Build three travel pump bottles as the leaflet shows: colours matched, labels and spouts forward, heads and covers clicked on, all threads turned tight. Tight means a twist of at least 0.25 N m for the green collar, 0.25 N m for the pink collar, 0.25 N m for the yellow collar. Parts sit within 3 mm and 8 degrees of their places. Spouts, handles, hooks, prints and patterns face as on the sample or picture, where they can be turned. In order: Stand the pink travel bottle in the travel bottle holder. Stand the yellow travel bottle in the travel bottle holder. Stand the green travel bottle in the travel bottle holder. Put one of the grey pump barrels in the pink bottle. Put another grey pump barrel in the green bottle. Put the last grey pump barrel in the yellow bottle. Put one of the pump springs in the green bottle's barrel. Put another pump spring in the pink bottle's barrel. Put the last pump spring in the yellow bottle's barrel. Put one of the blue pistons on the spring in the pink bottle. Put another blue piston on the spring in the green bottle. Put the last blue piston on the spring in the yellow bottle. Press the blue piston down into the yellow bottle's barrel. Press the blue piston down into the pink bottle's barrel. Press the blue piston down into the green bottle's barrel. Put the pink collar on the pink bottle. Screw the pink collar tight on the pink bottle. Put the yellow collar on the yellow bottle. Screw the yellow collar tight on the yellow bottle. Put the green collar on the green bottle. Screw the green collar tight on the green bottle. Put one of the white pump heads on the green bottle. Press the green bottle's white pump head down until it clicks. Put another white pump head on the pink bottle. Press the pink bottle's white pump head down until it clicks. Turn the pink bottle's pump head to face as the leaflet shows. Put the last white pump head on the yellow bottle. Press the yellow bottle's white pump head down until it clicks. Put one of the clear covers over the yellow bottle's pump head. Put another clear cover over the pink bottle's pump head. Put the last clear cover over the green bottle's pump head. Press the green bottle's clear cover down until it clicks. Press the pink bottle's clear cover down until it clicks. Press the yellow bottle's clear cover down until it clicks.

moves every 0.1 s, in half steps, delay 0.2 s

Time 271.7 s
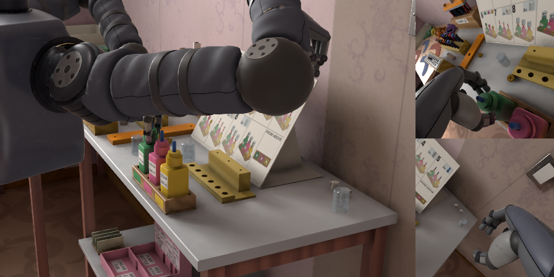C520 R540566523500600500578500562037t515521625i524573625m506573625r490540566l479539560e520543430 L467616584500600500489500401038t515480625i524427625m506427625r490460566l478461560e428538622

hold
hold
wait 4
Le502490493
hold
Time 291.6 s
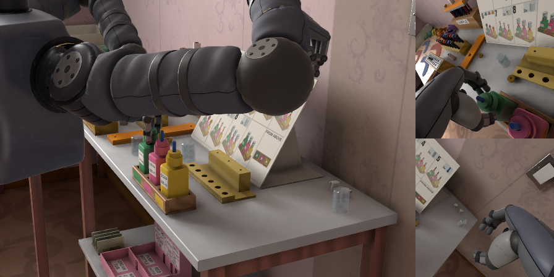C520 R540566523500600500578500562037t515521625i524573625m506573625r490540566l479539560e520543430 L467616584500600501489501401038t515480625i524427625m506427625r490460566l478461560e428537622

hold
hold
L500498498
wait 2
L500500500
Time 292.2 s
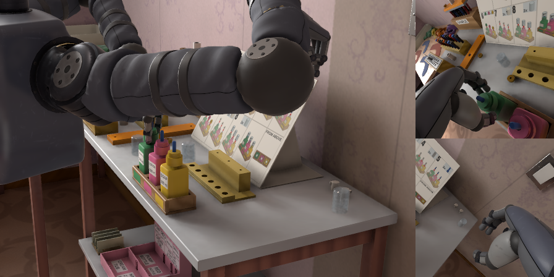C520 R540566523500600500578500562037t515521625i524573625m506573625r490540566l479539560e520543430 L467616584500600500489500401038t515480625i524427625m506427625r490460566l478461560e428537622

hold
hold
hold
L500500500498500500500
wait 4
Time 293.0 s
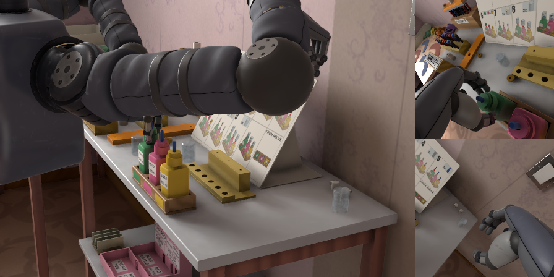C520 R540566523500600500578500562037t515521625i524573625m506573625r490540566l479539560e520543430 L467616584500600500489499401038t515480625i524427625m506427625r490460566l478461560e428538622

hold
L499500502
hold
L498502500
L498500500501500498500
L500500500
L500500500500500500500
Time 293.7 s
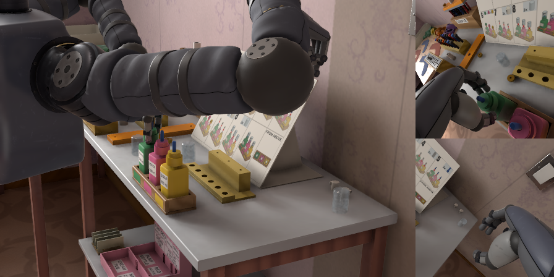C520 R540566523500600500578500562037t515521625i524573625m506573625r490540566l479539560e520543430 L467616584500600500489500401038t515480625i524427625m506427625r490460566l478461560e427538622

hold
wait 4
L500498498
hold
hold
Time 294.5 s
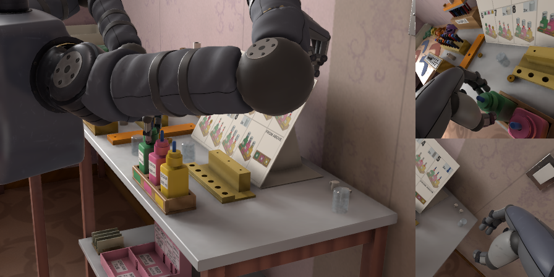C520 R540566523500600500578500562037t515521625i524573625m506573625r490540566l479539560e520543430 L467616584500600500489500401038t515480625i524427625m506427625r490460566l478461560e427538622

L500500500
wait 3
L500500500500500502500
hold
hold
L500500500
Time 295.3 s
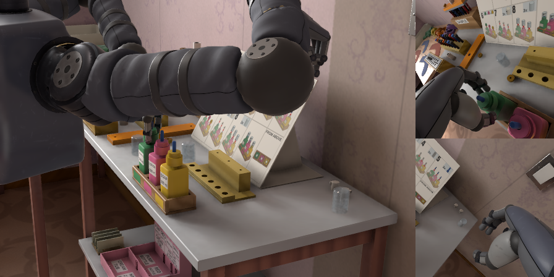C520 R540566523500600500578500562037t515521625i524573625m506573625r490540566l479539560e520543430 L467616584500600500489500401038t515480625i524427625m506427625r490460566l478461560e428538622

hold
hold
hold
hold
L500500502
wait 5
L498500499500500498500
hold
hold
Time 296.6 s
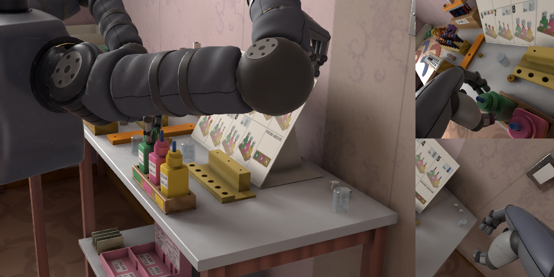C520 R540566523500600500578500562037t515521625i524573625m506573625r490540566l479539560e520543430 L467616584500600500489500401038t515480625i524427625m506427625r490460566l478461560e428538622

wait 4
L500498500
hold
hold
hold
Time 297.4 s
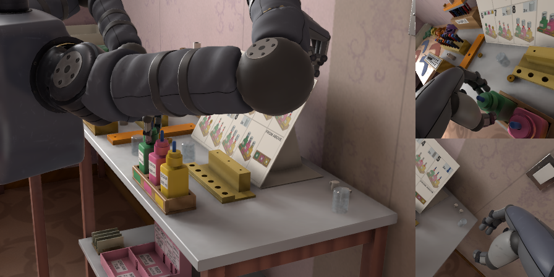C520 R540566523500600500578500562037t515521625i524573625m506573625r490540566l479539560e520543430 L467616584500600500488500401038t515480625i524427625m506427625r490460566l478461560e428538622

hold
hold
hold
L500502500
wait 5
L500498500502500501500
hold
hold
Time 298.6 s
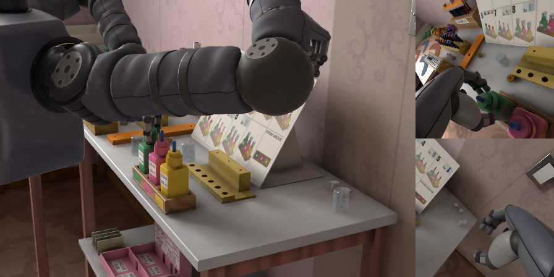C520 R540566523500600500578500562037t515521625i524573625m506573625r490540566l479539560e520543430 L467616584500600500489500401038t515480625i524427625m506427625r490460566l478461560e428538622

hold
hold
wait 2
L499500502498500499500
hold
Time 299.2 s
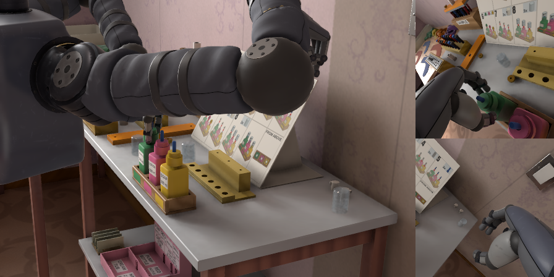C520 R540566523500600500578500562037t515521625i524573625m506573625r490540566l479539560e520543430 L467616584500600501489501401038t515480625i524427625m506427625r490460566l478461560e428538622

hold
hold
hold
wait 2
L500500498
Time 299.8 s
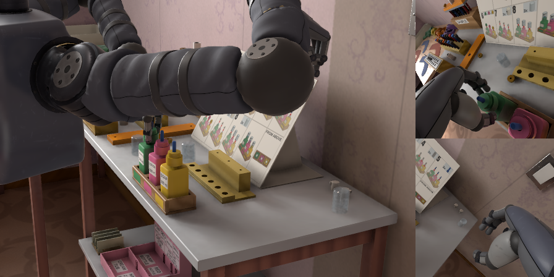C520 R540566523500600500578500562037t515521625i524573625m506573625r490540566l479539560e520543430 L467616584500600500489500401038t515480625i524427625m506427625r490460566l478461560e427538622

hold
L501500498
hold
hold
hold
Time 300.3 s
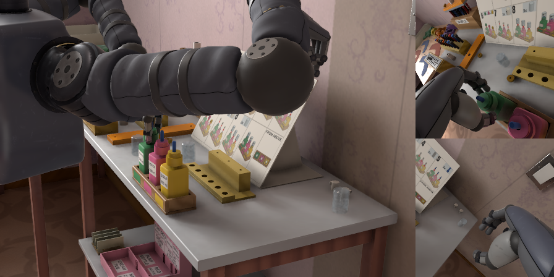C520 R540566523500600500578500562037t515521625i524573625m506573625r490540566l479539560e520543430 L467616584500600500489500401038t515480625i524427625m506427625r490460566l478461560e428538622

hold
hold
L498500500
L498500500500500502500
L499500502
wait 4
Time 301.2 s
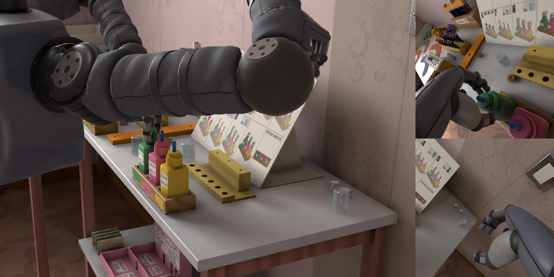C520 R540566523500600500578500562037t515521625i524573625m506573625r490540566l479539560e520543430 L467616584499600500489500401038t515480625i524427625m506427625r490460566l478461560e428538622

hold
L500500498500500498500
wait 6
L500500502
hold
hold
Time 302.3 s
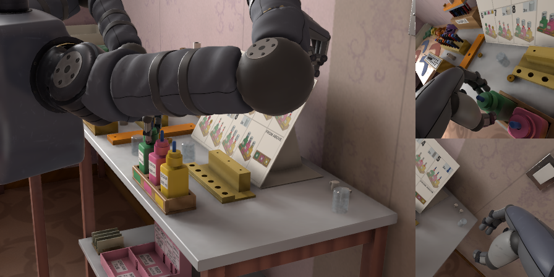C520 R540566523500600500578500562037t515521625i524573625m506573625r490540566l479539560e520543430 L467616584500600500489500401038t515480625i524427625m506427625r490460566l478461560e428538622

hold
hold
hold
hold
L500498498
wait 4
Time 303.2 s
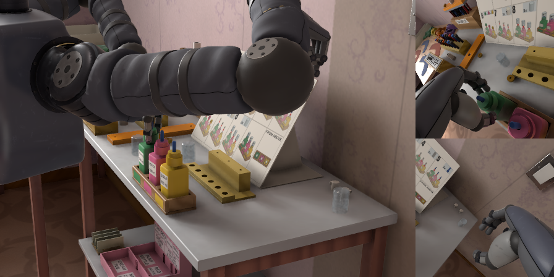C520 R540566523500600500578500562037t515521625i524573625m506573625r490540566l479539560e520543430 L467616584500600500489500401038t515480625i524427625m506427625r490460566l478461560e428538622

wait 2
L500502502502500501500
hold
L500500500500500500500
hold
L498500500
hold
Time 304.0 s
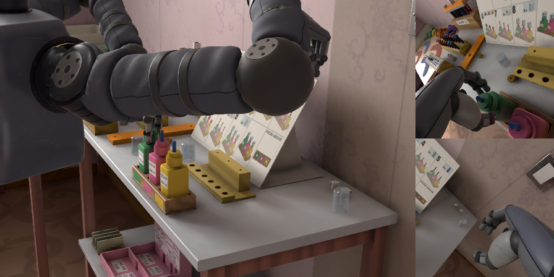C520 R541566523500600500578500562037t515521625i524573625m506573625r490540566l479539560e520543430 L467616584500600501489501401038t515480625i524427625m506427625r490460566l478461560e428538622

hold
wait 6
L500498500498500500500
hold
hold
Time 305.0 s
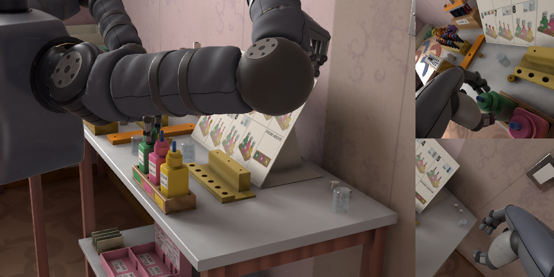C520 R540566523500600500578500562037t515521625i524573625m506573625r490540566l479539560e520543430 L467616584500600500489500401038t515480625i524427625m506427625r490460566l478461560e428538622

L500500498500500498500
hold
hold
hold
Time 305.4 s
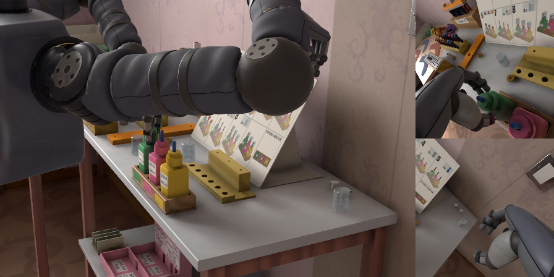C520 R540566523500600500578500562037t515521625i524573625m506573625r490540566l479539560e520543430 L467616584500600499489499401038t515480625i524427625m506427625r490460566l478461560e427538622

hold
hold
L499500502
L499500502500500502500
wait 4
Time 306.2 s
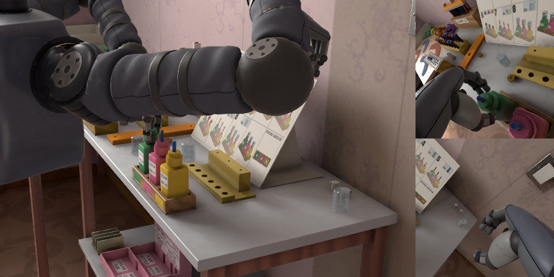C520 R540566523500600500578500562037t515521625i524573625m506573625r490540566l479539560e520543430 L467616584500600500489500401038t515480625i524427625m506427625r490460566l478461560e427538622

L500500500502500500500
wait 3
L500500500
L501500498500502498500
hold
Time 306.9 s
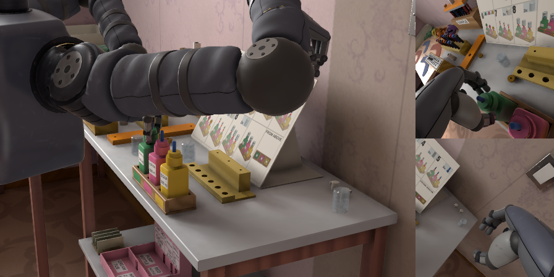C520 R540566523500600500578500562037t515521625i524573625m506573625r490540566l479539560e520543430 L467616584500600500489500401038t515480625i524427625m506427625r490460566l478461560e428538622

hold
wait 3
L498500500500498500500
hold
L499500502
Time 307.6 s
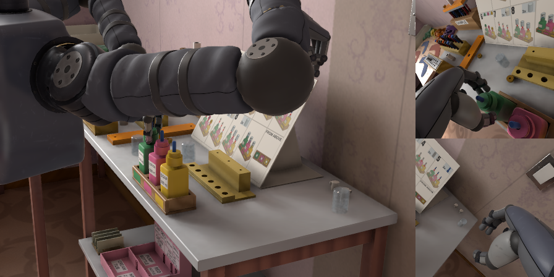C520 R540566523500600500578500562037t515521625i524573625m506573625r490540566l479539560e520543430 L467616584501600500488500401038t515480625i524427625m506427625r490460566l478461560e428538622

hold
hold
hold
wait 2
L500500498499500502500
